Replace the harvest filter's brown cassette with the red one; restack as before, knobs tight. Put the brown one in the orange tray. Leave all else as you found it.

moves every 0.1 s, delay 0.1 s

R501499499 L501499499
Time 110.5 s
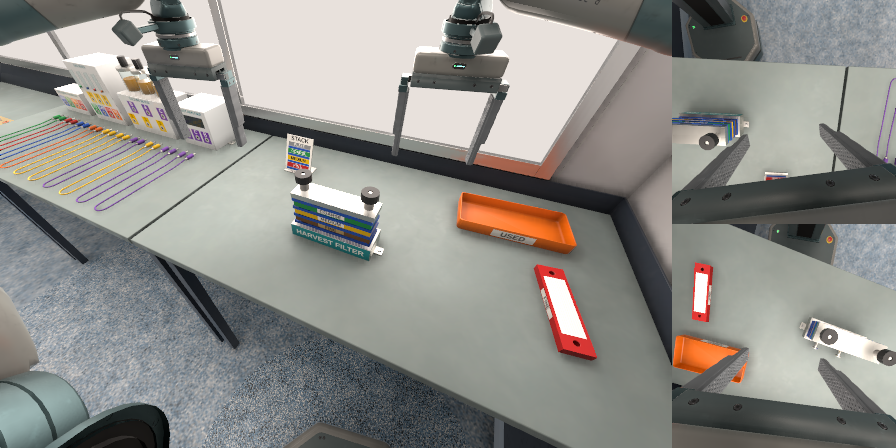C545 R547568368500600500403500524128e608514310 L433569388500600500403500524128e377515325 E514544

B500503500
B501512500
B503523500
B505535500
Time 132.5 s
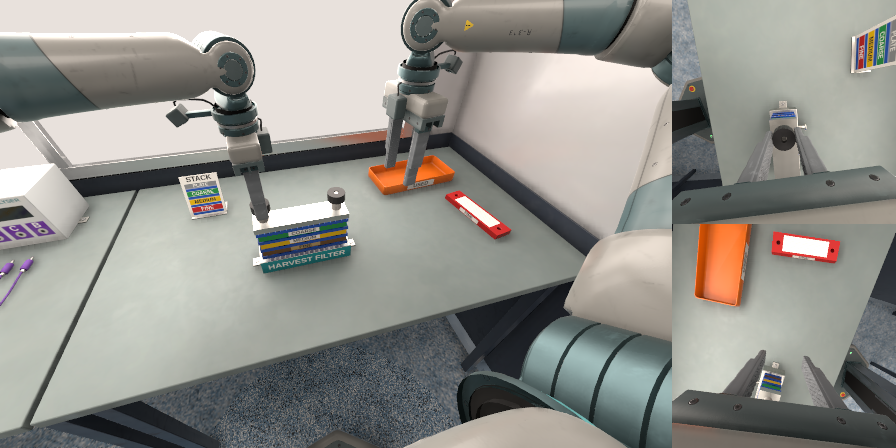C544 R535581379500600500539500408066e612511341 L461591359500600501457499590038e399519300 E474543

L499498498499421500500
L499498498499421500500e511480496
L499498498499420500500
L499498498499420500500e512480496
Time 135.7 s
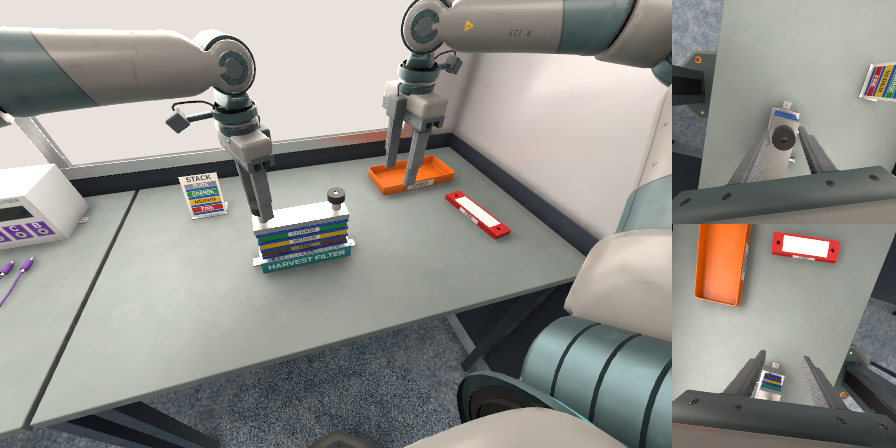C544 R535581378500600500539500408066e612511341 L461590359500600500457500590053e399520300 E474543

L500499499500576500500
L500500499500576500500e498516504
L500500499501576499500
L500500499501575499500e498514503
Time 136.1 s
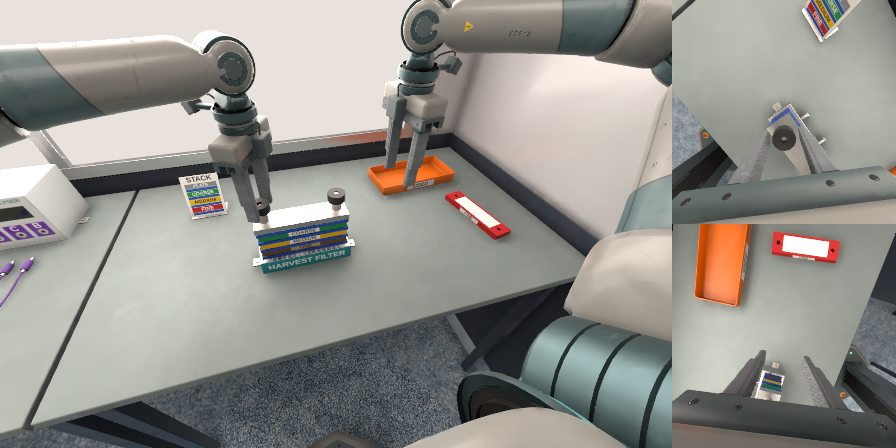C544 R535581378500600500539500408066e612511341 L461590359500600500530500595053e398524301 E474543

L499499499501575500500
L499499498501575500500
L500499498500575500500e500512503
L500499499500575500500
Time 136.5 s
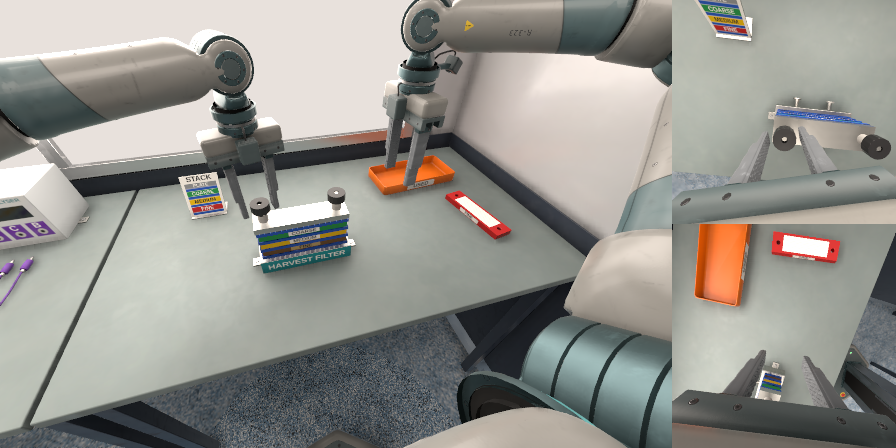C544 R535581378500600500539500408066e612511341 L461590359500600500591500541053e397528302 E474543

L500499499500564500500
L500500498500543500500
L499499498500510500476
L499499499500474500500e502495500
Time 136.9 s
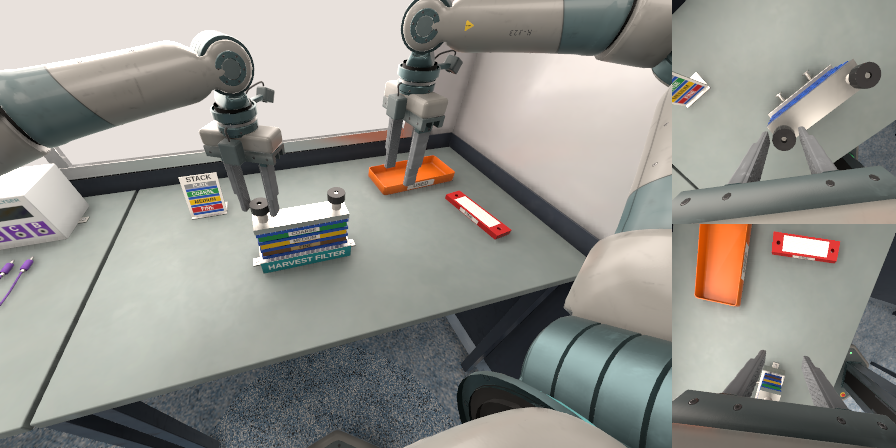C544 R535581378500600500539500408066e612511341 L461590359500600500595500469053e397532303 E474543

L499499499500447500500
L499499499500432500500
L499498499500426500500e502489498
L499498499500424500500
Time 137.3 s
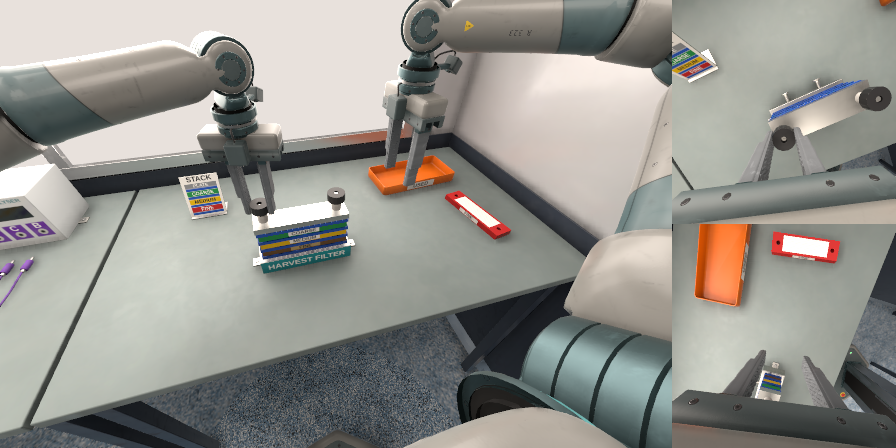C544 R535581379500600500539500408066e612511341 L461590359500600500600500510036e397530302 E474543

L499498499500424501490e504486498
L499498499500424501500
L499498499500424500500e505485498
L499498499500424500500
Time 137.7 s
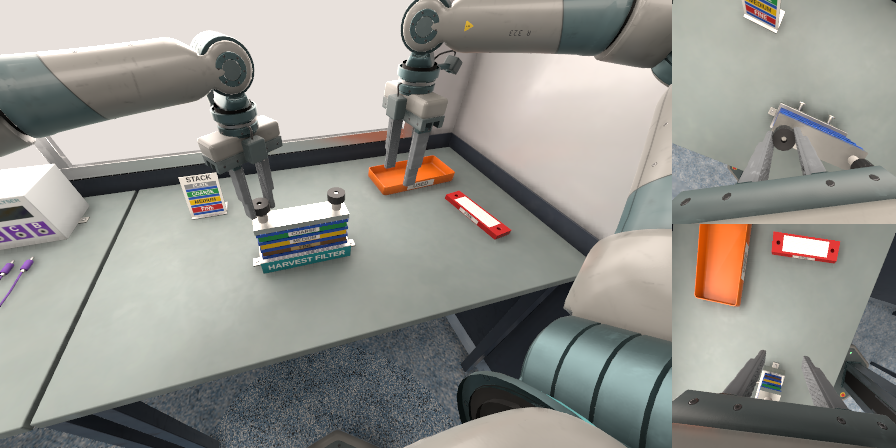C544 R535581379500600500539500408066e612511341 L461591359500600500550500587036e398525301 E474543

L499498499499424500500e506484497
L499498499499424500500
L499498499499424500500e508483498
L499498498499423500500
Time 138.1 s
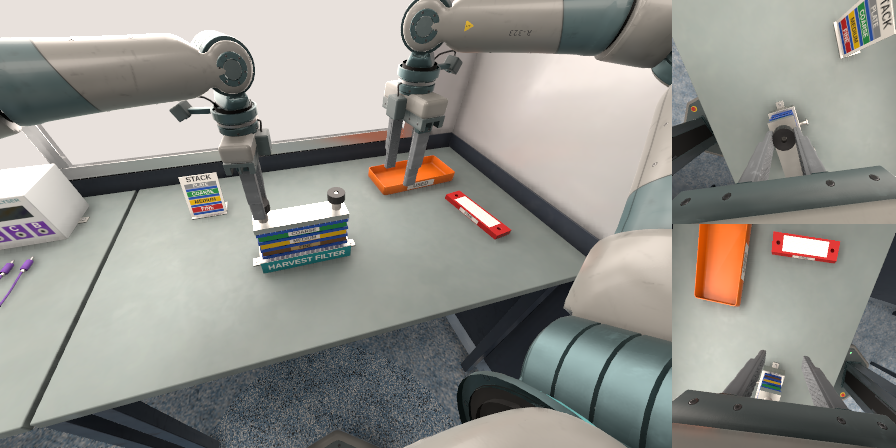C544 R535581379500600500539500408066e612511341 L461590359500600501467499595036e399519300 E474543

L499498498499421500500e509482497
L499498498499420500500
L499498498499420499500e509482496
L499498498499421499500
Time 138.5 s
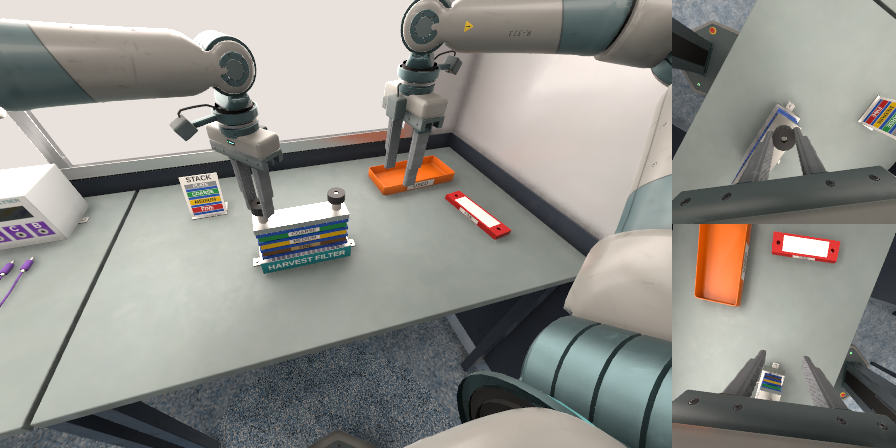C544 R535581378500600500539500408066e612511341 L461590359499600500411499545036e401514298 E474543

L499498498499421499500e512480496
L499498498499420499500
L499498498500420499500
L500498498500420499500e515479495
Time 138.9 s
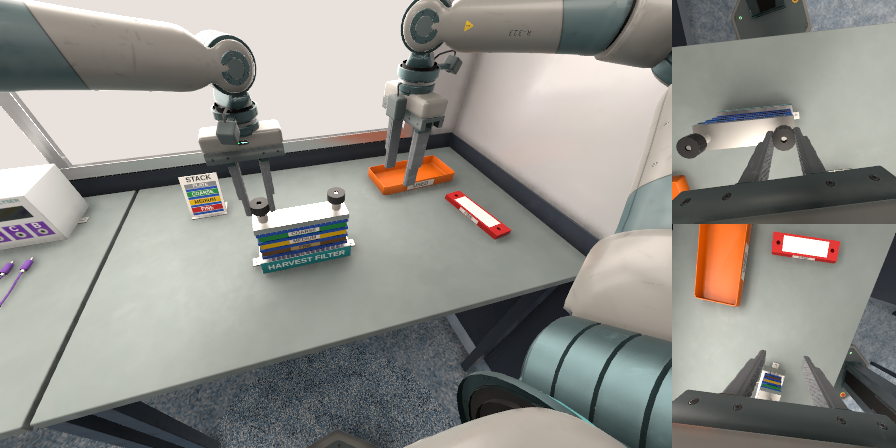C544 R535581378500600500539500408066e612511341 L461590359499600500409499459036e404507297 E474543

L500498499500421500500
L500498499500421500500e520476494
L500498499500423500500
L499498499500442500500
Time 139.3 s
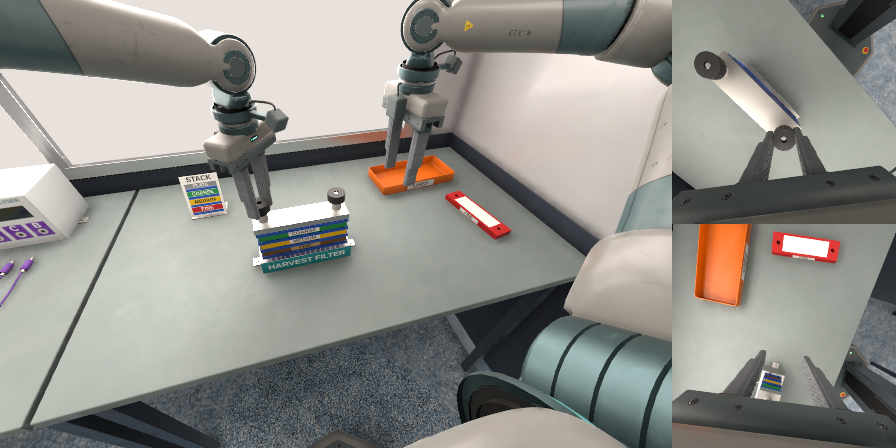C544 R535581378500600500539500408066e612511341 L461590359500600500474500403036e409500295 E474543

hold
hold
hold
hold
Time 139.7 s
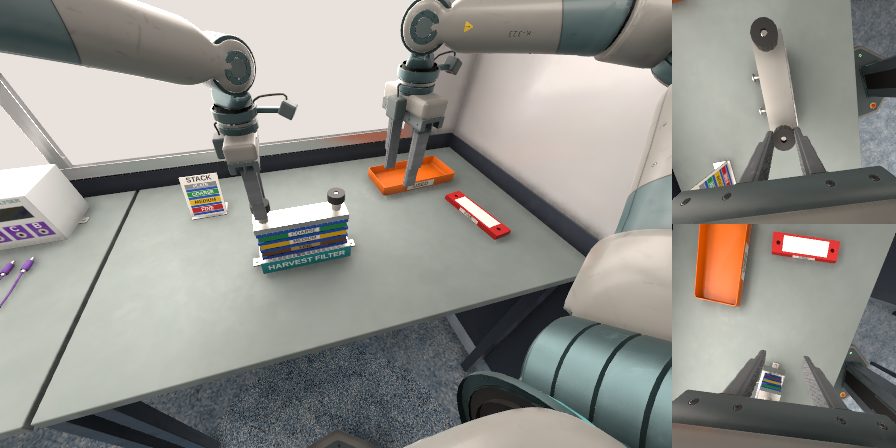C544 R535581379500600500539500408066e612511341 L461590359500600500524500403036e412496293 E474543

hold
L500498499500524499517e495508503
L500498499500549499500
L500498498500569500500
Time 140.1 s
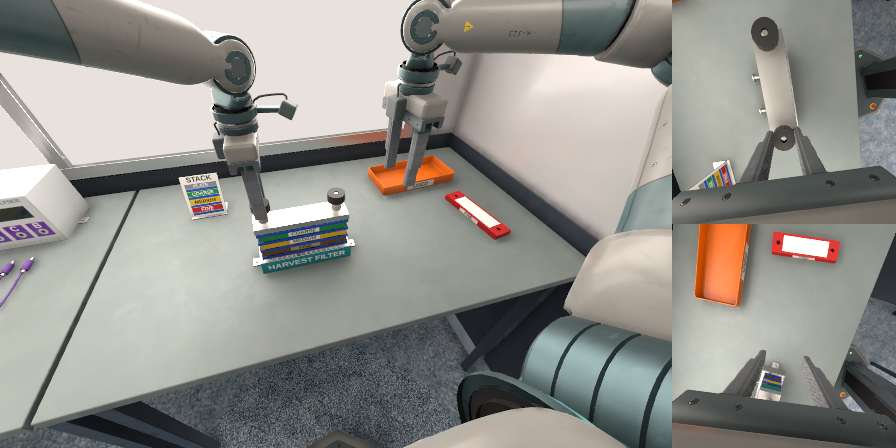C544 R535581379500600500539500408066e612511341 L461590359500600500520500402048e412496293 E474543

L499500498500576500500e483527509
L499500498500578500500
L499499498500578500500e487525508
L500499498501579500500
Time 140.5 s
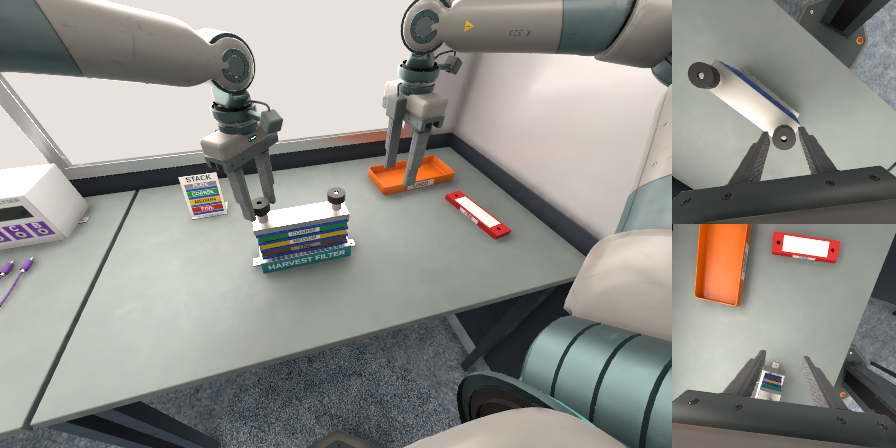C544 R535581378500600500539500408066e612511341 L461590359500600499444500417053e407503295 E474543

L499499499501579500500e490523508
L499500499500579500500
L499500499500579500500e493522507
L500500499500579500500
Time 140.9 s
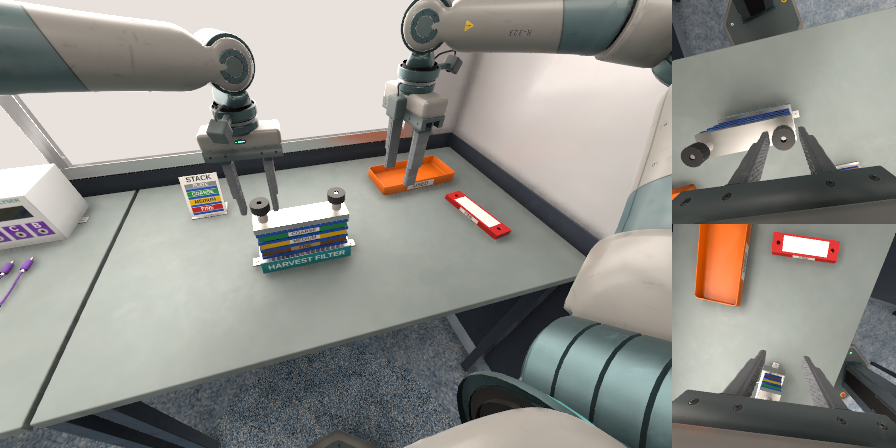C544 R535581378500600500539500408066e612511341 L461590359500600500400500492053e402511297 E474543

L500499499501579500500e494520506
L500499498501579500500
L499499498500578500500e495519505
L499499498500577500500
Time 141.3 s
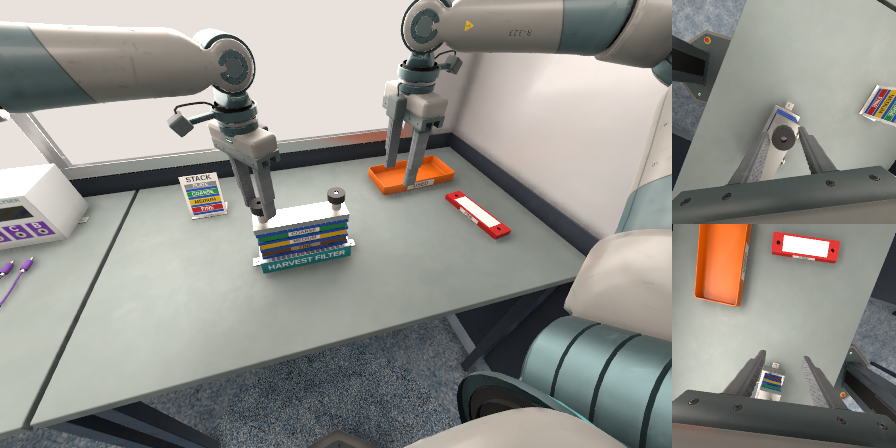C544 R535581378500600500539500408066e612511341 L461590359500600500431500572053e400517299 E474543

L499499499500576500500e498517505
L500499499501576500500
L500500499501576500500e498516504
L500499499501575500500
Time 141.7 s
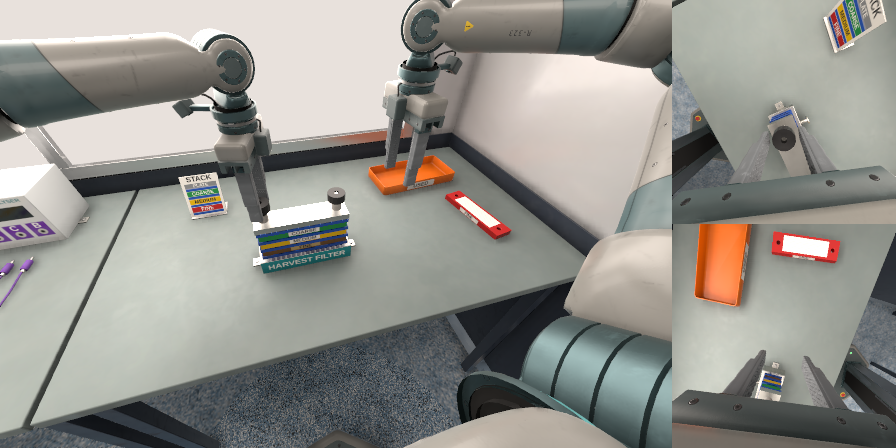C544 R535581378500600500539500408066e612511341 L461590359500600500520500598053e398524301 E474543

L500499499500575500500e500513504
L499499499500575500500
L500499498500575500500
L500500498500575500500e499514503
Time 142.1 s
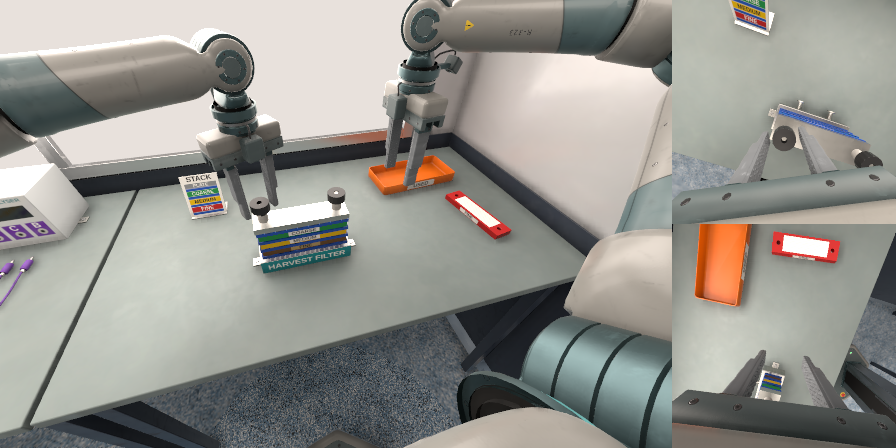C544 R535581378500600500539500408066e612511341 L461590359500600500587500550053e397528302 E474543

L499500498501575500500
L500500498500564500500
L499499499500543500500
L500499499500510500476e502501501
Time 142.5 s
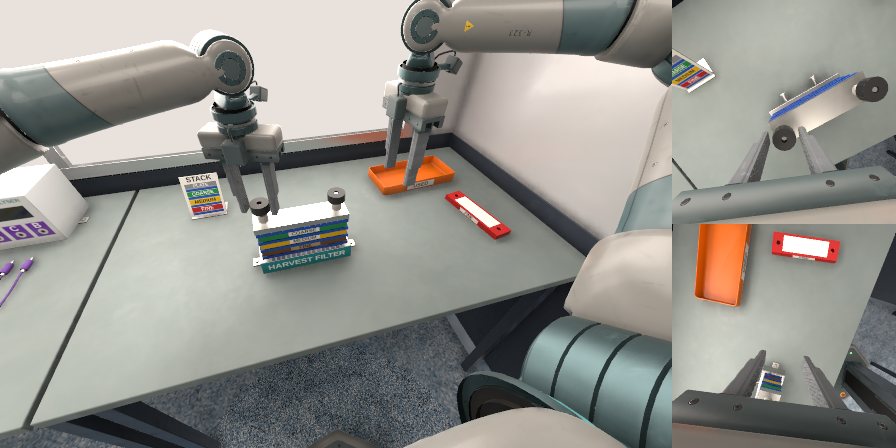C544 R535581378500600500539500408066e612511341 L461590358500600500598500481053e397532302 E474543

L500498499500474499500
L500498498500447500500
L499498499500432500500e501488497
L499498499500426500500
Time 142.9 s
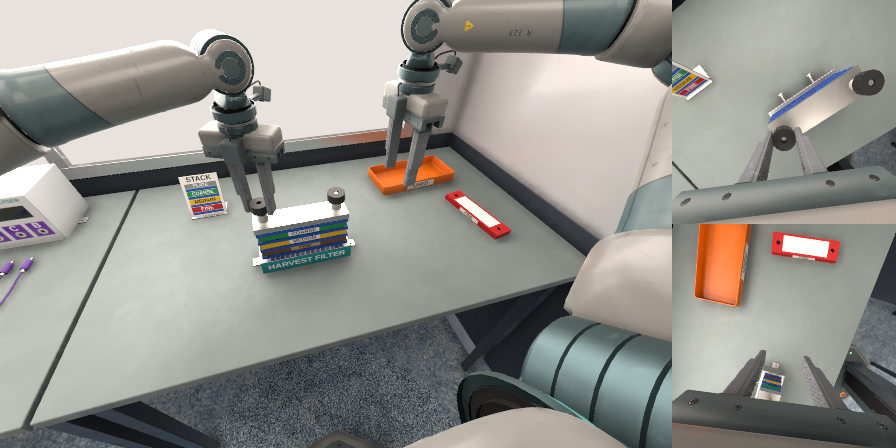C544 R535581378500600500539500408066e612511341 L461590359500600500600500500038e397530302 E474543

L499498499500425500500
L499498499500424500500e503488498
L499498499500424500500
L499497499500424500500e504484497
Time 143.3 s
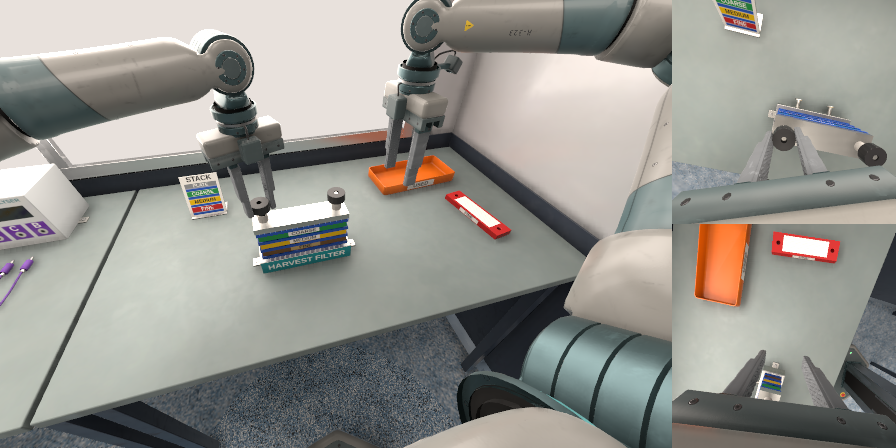C544 R535581378500600500539500408066e612511341 L461590359500600500566500575038e398526301 E474543

L499497499500424500500
L499497499500424500500
L499497499499424500500e506486498
L499497499499424500500
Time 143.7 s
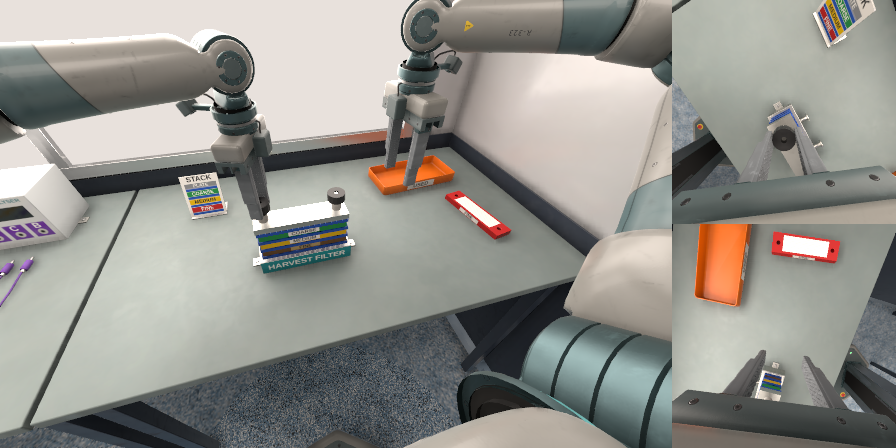C544 R535581379500600500539500408066e612511341 L461590359500600500498499600038e398522300 E474543

L499497499499423500500e508482497
L499497499499422500500
L499496499499421500500e509481496
L499496499499421500500e510480496
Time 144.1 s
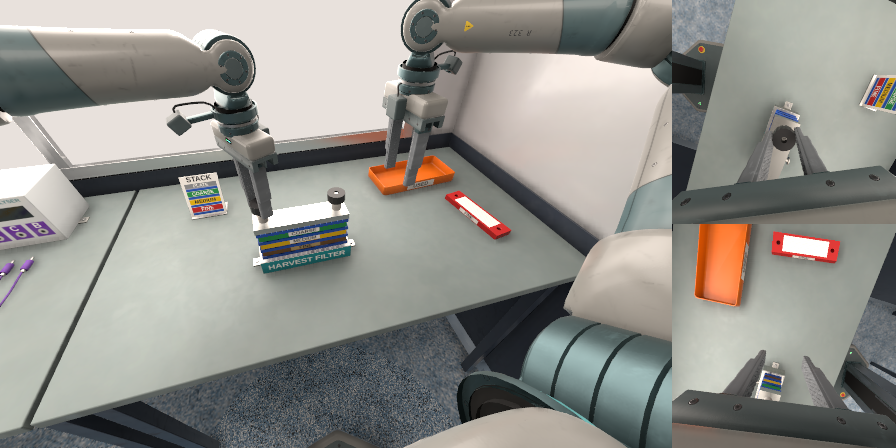C544 R535581379500600500539500408066e612511341 L461590359499600500417499555038e401515299 E474543

L499496499500420500500e511479495
L499496499500420500500e511479495
L499496499500420500500e512479495
L499496499500420500500e514478494
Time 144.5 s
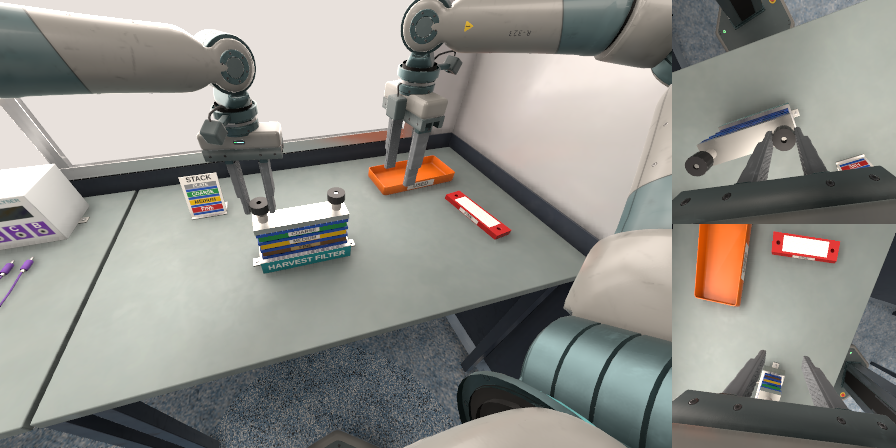C544 R535581378500600500539500408066e612511341 L461590359500600500405500470038e404508297 E474543

L499496499500420500500e516477494
L499496499500421500500e517477494
L499495499500421500500e519477494
L500496499500423500500e520478494
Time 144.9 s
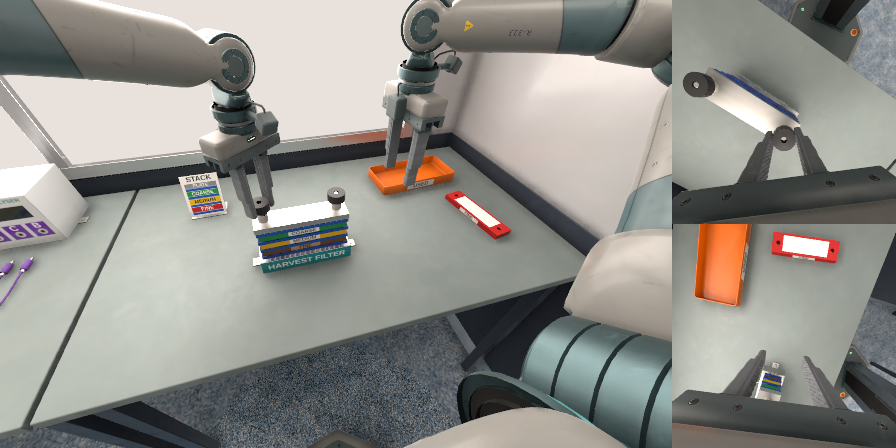C544 R535581378500600500539500408066e612511341 L461589359500600500464500407038e409500294 E474543

L500498499500443500500e516484496
L499499498500467500500
L499499498
hold
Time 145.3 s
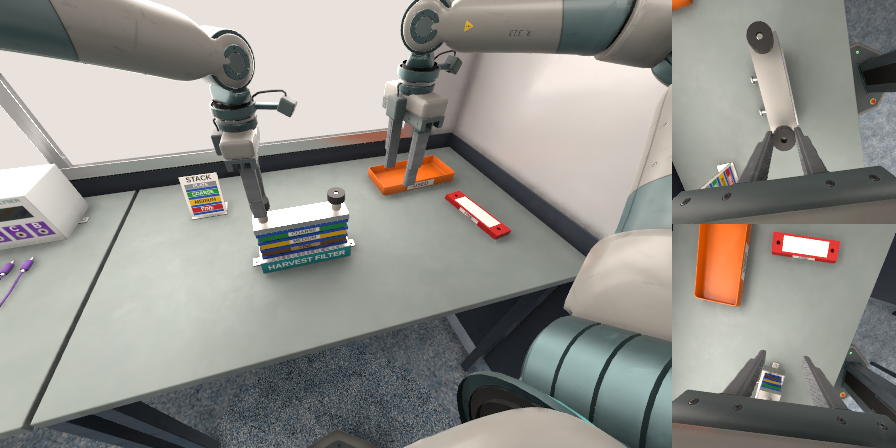C544 R535581379500600500539500408066e612511341 L461589359500600500523500403038e412495293 E474543

hold
hold
R488498496500499500500e492502507 L500489499
R475498492e482501513 L498481498500502500500
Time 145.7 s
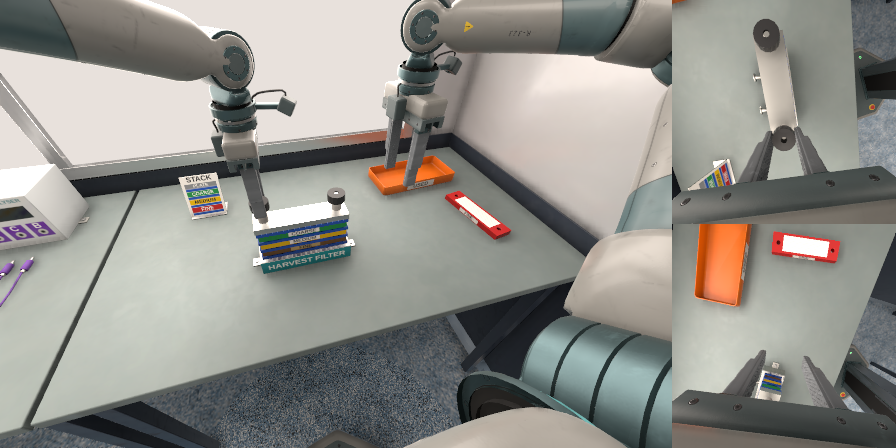C544 R535581378500600500539500408066e611512341 L461589359500600500525500403038e412495293 E474543

R455499487500498500500 L490476496500513500500
R439499483 L478479493500527500500
R429499480 L464486489500545500500e462511490
R428499480500499500500 L453493486500558499500e452517488
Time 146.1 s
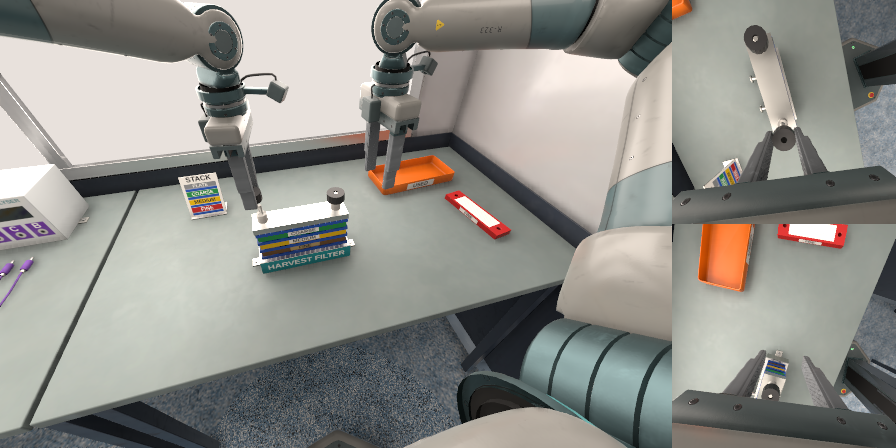C544 R521581375500600500541500409066e603509346 L457582358500600500507500400038e409494291 E474543

R440499482500499500500 L447498484500567500500e448522486
R455499487500498501500 L447501484500570500500e448525485
R474499491 L451506485500571500500e452528486
L457511487500572500500e457531488
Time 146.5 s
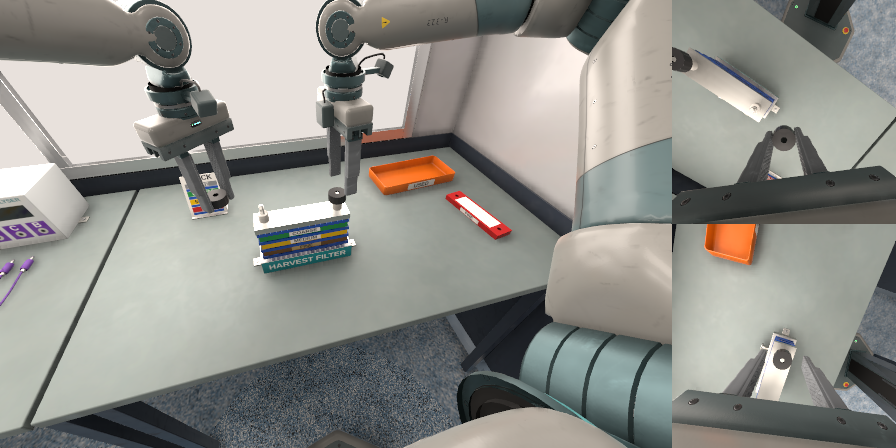C544 R502581370501600500542500409066e584503351 L439582353501600500431500428038e390502284 E474543

L463518489500572501500e463534492
L470525491501572501500e469536496
L478533493501572500500e475538500
L486541495500572500500e481540504
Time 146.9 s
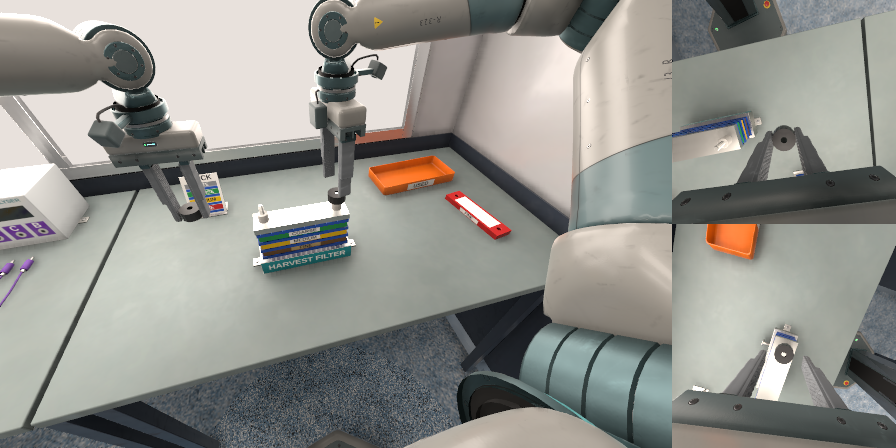C544 R501581369500600500543500410066e584503352 L429590350500600500400500500038e378512282 E474543

L492547497500572500500e485543507
L497551498500572500500e489543509
L499552499501571500500e491543509
L500553499501568500500e494541509
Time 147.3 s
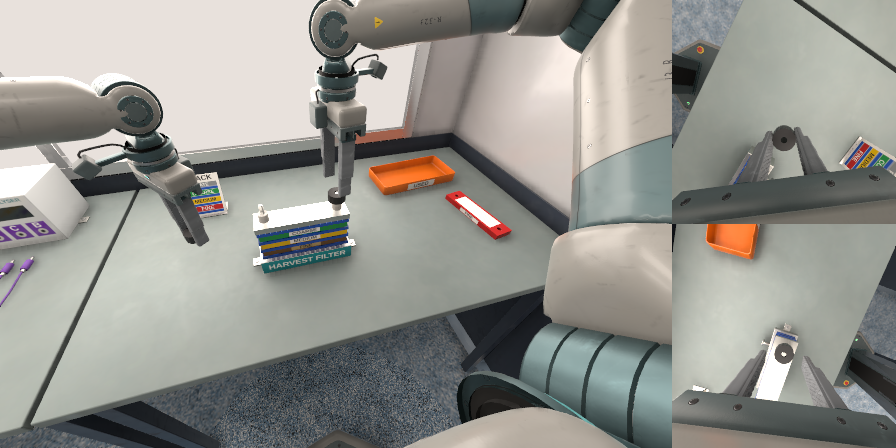C544 R501581369500600500543500410066e584503352 L427604349500600499424500565038e374522283 E474543

L500554498501552500500
R500499499 L500554498501534500500
L500548499501517500500
L500539499
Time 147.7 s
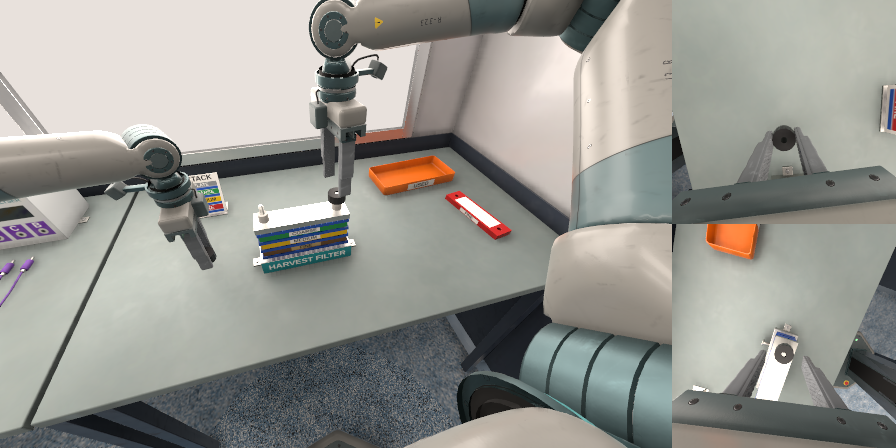C544 R501581369500600500543500410066e584503352 L427623349500600500472500596038e372538286 E474543

L501524499
L500512499500501500526
L500504499
hold
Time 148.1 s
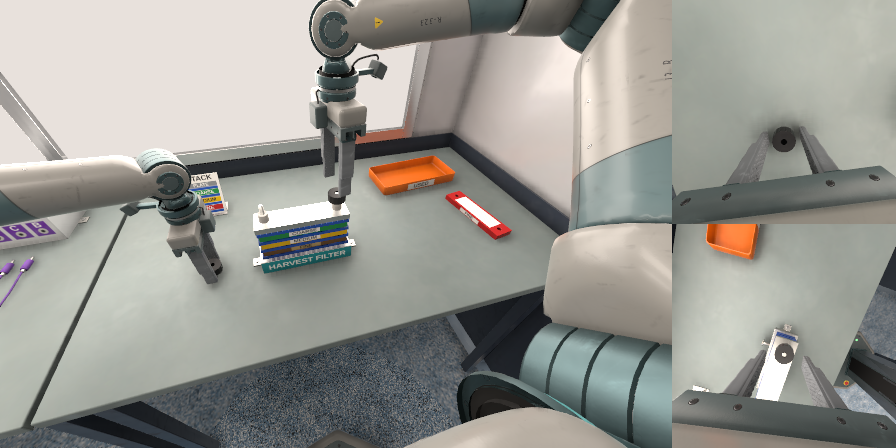C544 R501581369500600500543500410066e584503352 L427630349500600500474500597064e372542287 E474543

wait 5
L500498499
hold
hold
R500509499500500500493 L500491499
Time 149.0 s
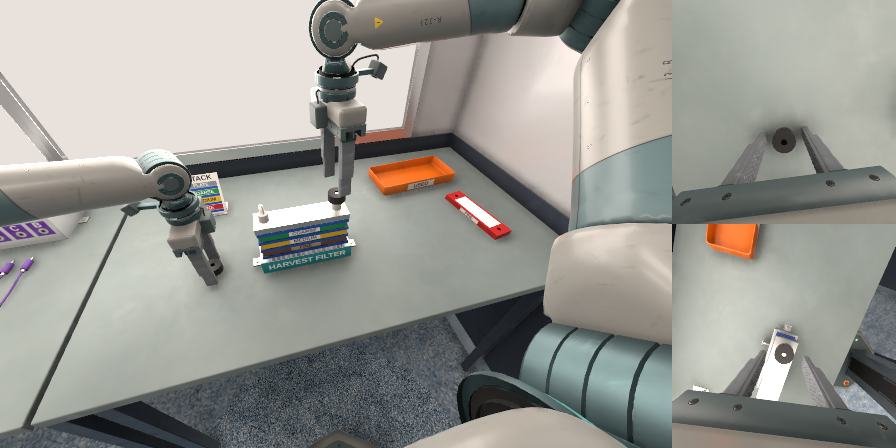C544 R501581369500600500543500410066e584503352 L427630349500600500474500597064e372542287 E474543

R500520499500500500487 L500482499
R500528499 L500467499e501481497
R500528499 L500454499500500500508e502473496
R500519499 L501438499e503465494
